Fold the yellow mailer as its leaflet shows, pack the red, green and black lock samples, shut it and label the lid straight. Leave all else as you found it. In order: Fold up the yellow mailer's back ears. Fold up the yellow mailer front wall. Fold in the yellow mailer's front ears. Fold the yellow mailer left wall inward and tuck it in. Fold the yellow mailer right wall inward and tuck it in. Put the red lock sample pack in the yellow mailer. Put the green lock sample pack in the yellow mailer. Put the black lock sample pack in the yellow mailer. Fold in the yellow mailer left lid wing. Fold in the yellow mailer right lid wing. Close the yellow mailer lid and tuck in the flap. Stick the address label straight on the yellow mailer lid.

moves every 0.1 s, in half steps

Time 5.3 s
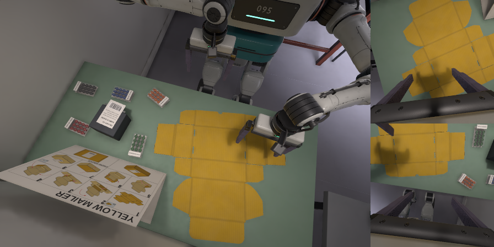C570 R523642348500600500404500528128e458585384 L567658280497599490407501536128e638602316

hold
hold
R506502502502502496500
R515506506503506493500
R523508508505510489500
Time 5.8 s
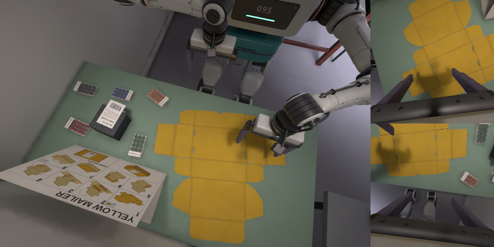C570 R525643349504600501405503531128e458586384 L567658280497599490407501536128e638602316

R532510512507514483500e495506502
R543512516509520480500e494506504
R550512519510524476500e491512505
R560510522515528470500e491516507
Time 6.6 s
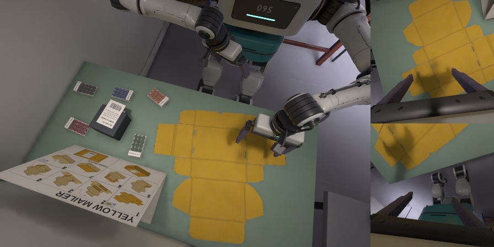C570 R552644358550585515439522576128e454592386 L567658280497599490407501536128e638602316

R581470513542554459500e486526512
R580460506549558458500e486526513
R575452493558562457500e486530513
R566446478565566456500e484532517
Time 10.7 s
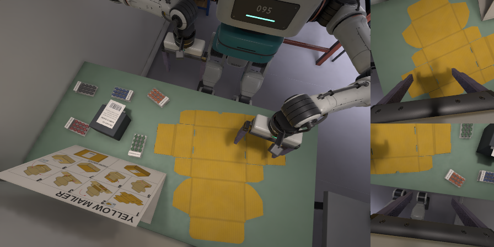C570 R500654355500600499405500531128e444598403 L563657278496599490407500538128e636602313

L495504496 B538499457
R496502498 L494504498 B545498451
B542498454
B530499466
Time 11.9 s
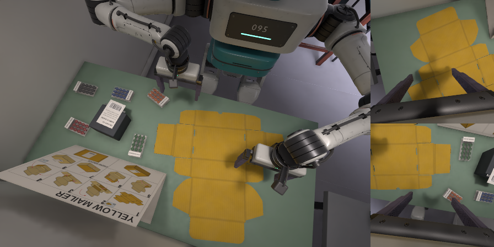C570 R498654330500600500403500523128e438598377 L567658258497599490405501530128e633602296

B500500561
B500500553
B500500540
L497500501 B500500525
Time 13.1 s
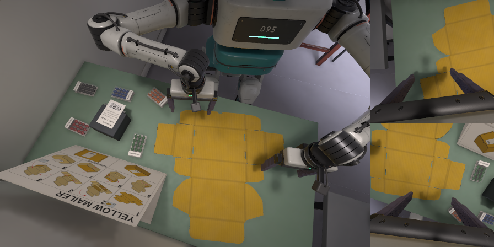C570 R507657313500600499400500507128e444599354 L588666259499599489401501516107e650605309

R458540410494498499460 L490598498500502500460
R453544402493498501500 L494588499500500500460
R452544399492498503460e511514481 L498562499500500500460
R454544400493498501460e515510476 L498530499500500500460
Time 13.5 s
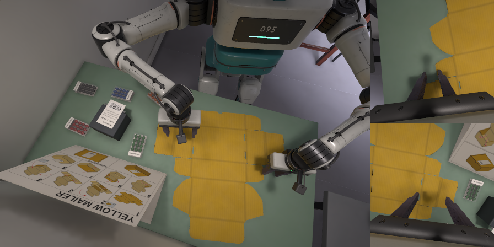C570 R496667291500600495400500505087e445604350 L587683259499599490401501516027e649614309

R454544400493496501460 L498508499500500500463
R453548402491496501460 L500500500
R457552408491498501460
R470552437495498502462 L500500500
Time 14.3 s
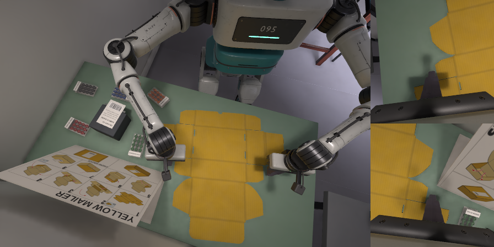C570 R486683269499600490400499502000e452611342 L587683259499599490401501516000e649615309

hold
R500504500 L500502500
R503518497507500499500 L502518501507500499500
R509532495513500499500 L504534500513500499500
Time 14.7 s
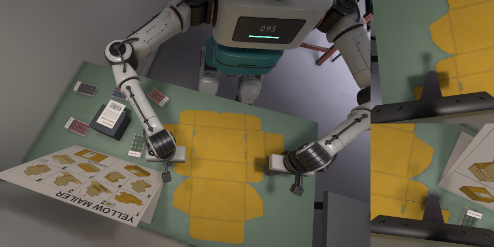C570 R486686268500600494400500502000e453612341 L587686259500600494401501516000e648615308

R509530495 L501532498511500500500
R507516499 L496516498
R511506500500500500500e504494495 L486504503
R518504499498500499500 L481502503498500499500e488494497
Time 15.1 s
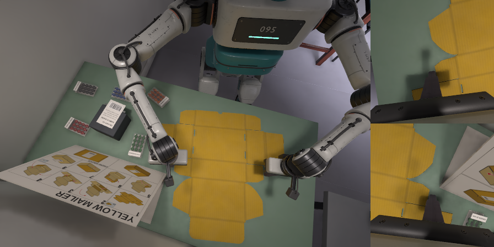C570 R488688268499600496400499503000e456612337 L586689259500600496401501516000e645618308

R518498499489498500500 L485498500488500502500e510490502
R512492498478500499500 L491492501477500503500e531490504
R514482497474500500500 L488482502473498506500
R519470497474502500500 L483470504473498506500
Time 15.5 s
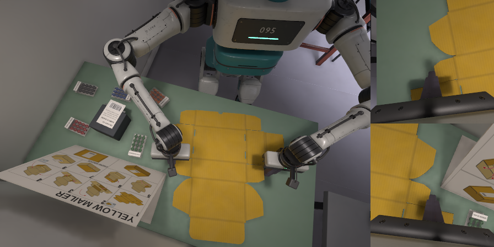C570 R489686268496598481400497504000e451611342 L586686259500598481401503514000e650616309

R528460497480506496500 L474460504482494507500
R536456498490508493500 L465456505492490508500
R547456496501506494500 L454456506504494506500
R557460494511500494500 L445460507512500503500
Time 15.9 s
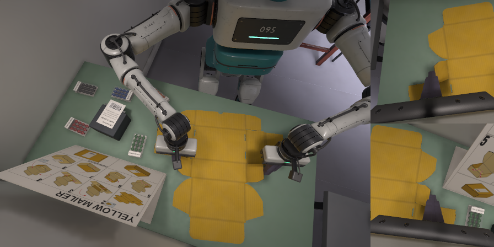C570 R495676267496597477401498510000e451608343 L580676259499597477400501508000e649612308

R566470493517498492500 L436470507516502503500
R567482492517498492500 L432482506515502504500
R565492491508500491500 L434492502509500508500
R563510490500500489500 L436510501504500511500e461502499
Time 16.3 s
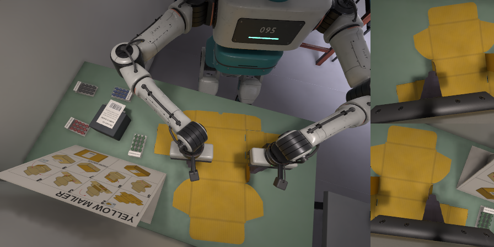C570 R509673266502599486400504509000e460607334 L565673260495599487400496509000e635610306

R551532492498498488500 L447530501502502512500e474514500
R539544495498498488500 L461542501499502513500
R523550497498500488500 L476550501499500513500
R512548498498500490500 L488550502501500509500
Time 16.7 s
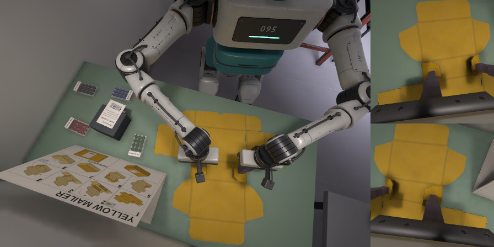C570 R517683264511598485401512508000e462612332 L557683261487598487401488510000e631615306

R504536500499500493500 L496536500
R500518500501500498500 L502518501
R487480501500500504500 L513480499499500497500
R469446502501500509500 L532448496499500493500
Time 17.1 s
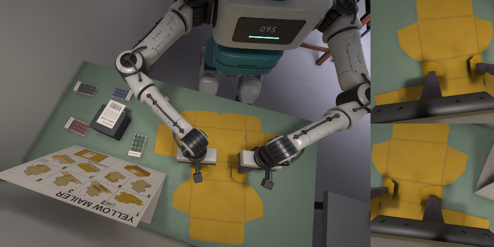C570 R515682265510598485401512508000e461613333 L559682261487598487401488510000e633617307

R434444507501500513500e478466517 L566444493498498488500
R410464518502496516500e467470532 L591464500500498485500
R438486558503474512500e451486549 L563488551505500493500
R483498601503448508500e447498558 L513506601510502502540
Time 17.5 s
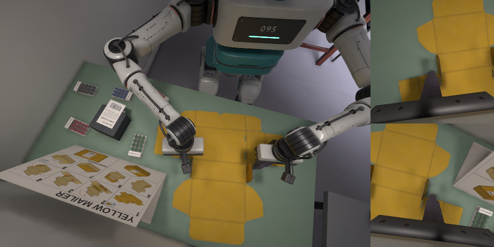C570 R501676274503599487400502494000e454608339 L573676268493599489401494510000e644612307

R507504621504438506500e451502559 L463512597510500502540
R517508623507436505500e459502554 L423514567509500499540
R526510622507434505500e470496546 L400522544507500494540
R535510622507434505500 L399528528502500490540e381498494
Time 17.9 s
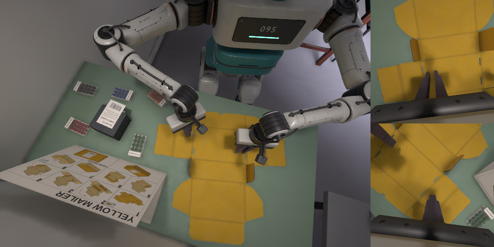C570 R506677301504600491415499447000e444608352 L556681282496600494400496509025e635615306

R546510616507434505500 L417532517499500491540e401502503
R556512609507434505500 L440532507498500495540
R574518597506436507500 L468532504499500497540
R588522584507436505500 L487528501500500500535
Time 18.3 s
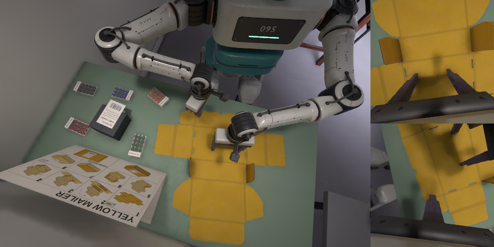C570 R519681324502600496451498413000e445608350 L545687283500600493400501509105e617616308

R602524568507434505500 L496528498499500502500
R601524550505440504500 L501530498
R562516527506464502500 L501532498
R521506507
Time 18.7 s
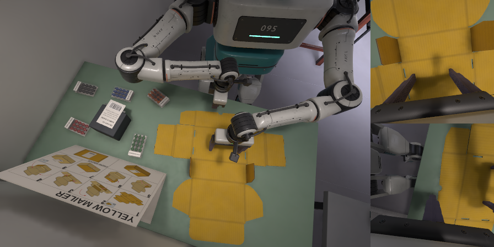C570 R536684333499600500484499401000e461611332 L545688283499600493400500509109e617617308

hold
R499500497501500498500
hold
R500504496
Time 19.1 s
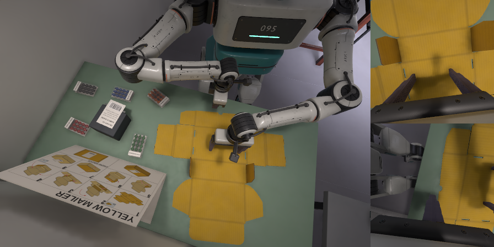C570 R536684333500600500484500401000e461611332 L545688283499600493400500509109e617618308

R501514494
R499524493
R499522491
R499514491
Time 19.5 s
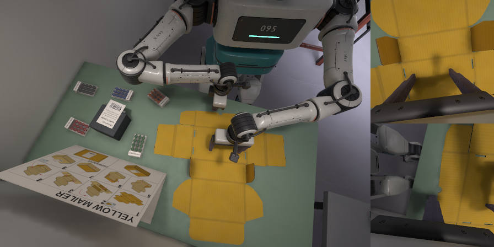C570 R536688332500600500484500401000e462614332 L545688283499600493400500509109e617618308

R497506486
R497500481499502497500
R498496484498502488500
R499488487497500477500
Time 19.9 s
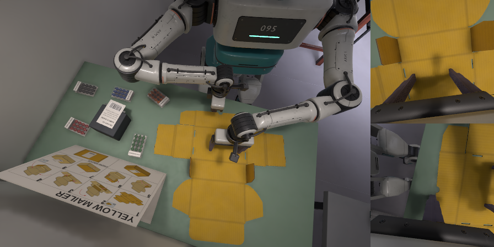C570 R536688330506600500484501401000e459614335 L544688283499600493400500509110e617618308

R498480484496498470500
R498474480493498465500
R498468473493494466500
R497460466490490472500
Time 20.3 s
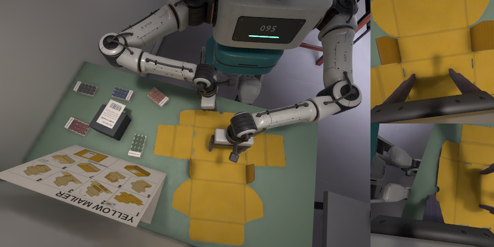C570 R536682328530595499489503401000e445615350 L544688283499600492400500509110e617617308

R497456455491494476500
R494456447493500482500
R490458433494502489500e493484510
R482464420e504480491
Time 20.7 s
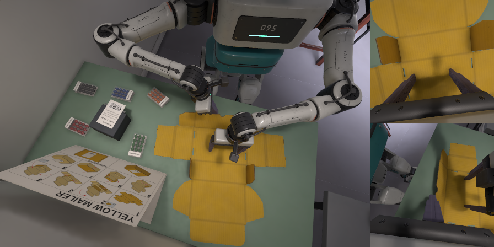C570 R535672319541591498491502400000e441612357 L544688283499600492400500509110e617617308

R474486415
R474506419
R476518429
R478528440
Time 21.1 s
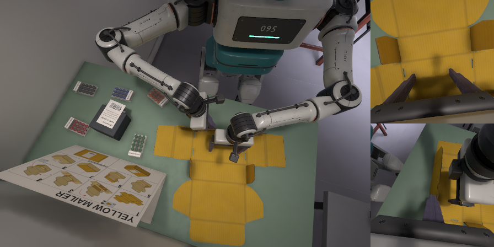C570 R530673304541591497491501400000e444612353 L544688283499600492400500509110e617617308

R480532455
R482530471
R470514509
R448502550499502506500
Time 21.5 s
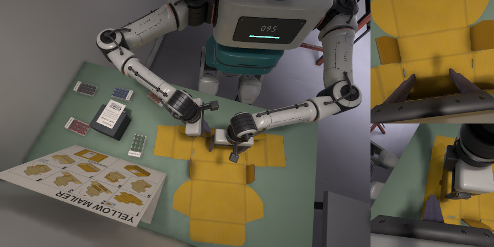C570 R525676303541591496491500400000e443614354 L544688283499600492400500509110e617617308

R432506577502502516500
R421516583503500528500
R416536564503500528500
R420548535504500521500
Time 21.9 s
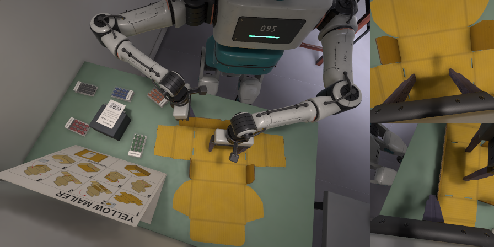C570 R509680318526597496490499400000e436612369 L544688283499600492400500509110e617617308

R440524487503500508500
R456504444502500494500e501492494
R500488428502500486500e509494469
R539476434499500482500
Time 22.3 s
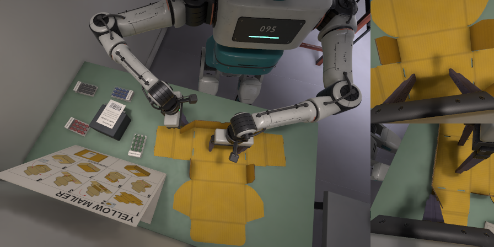C570 R504680308530595497491500400000e436611369 L544688283499600493400500509109e617618308

R566476459498500484500
R572486483499500487500
R569502508499500491500
R557514524
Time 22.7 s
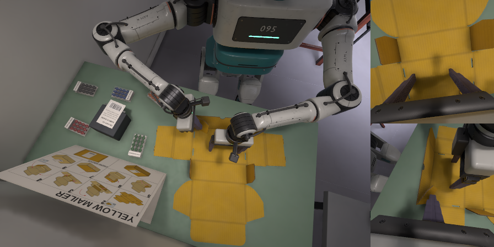C570 R519678306537593497491500400000e440612360 L544688283499600493400500509109e617618308

R540520528
R519518521
R477498488
R436480455500500500540 L504532502
